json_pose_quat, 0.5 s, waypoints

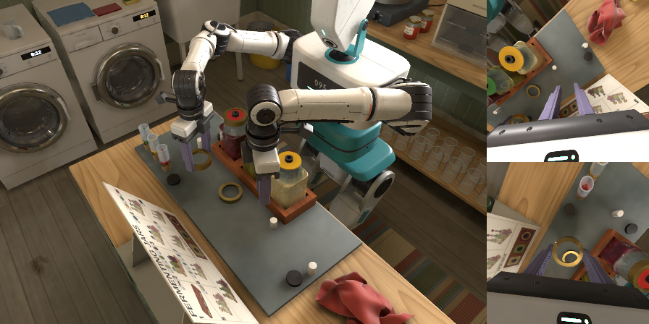R 549 -72 1039, 1 0 -100, -92 -40 -1, 74. L 530 201 1128, 0 0 -100, 50 87 0, 32. Base. Camera 887 640 1824, -40 -57 -72, -80 60 -3
{"right": {"position": [0.549, -0.072, 1.039], "rotation": [0.001, -0.837, 0.548, -0.003], "gripper": 0.074}, "left": {"position": [0.530, 0.201, 1.128], "rotation": [0.001, -0.259, -0.966, 0.000], "gripper": 0.032}, "base": [0.000, 0.000, 0.000]}

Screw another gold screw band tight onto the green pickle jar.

{"right": {"position": [0.460, -0.037, 1.092], "rotation": [0.000, -0.998, 0.069, -0.001], "gripper": 0.064}}
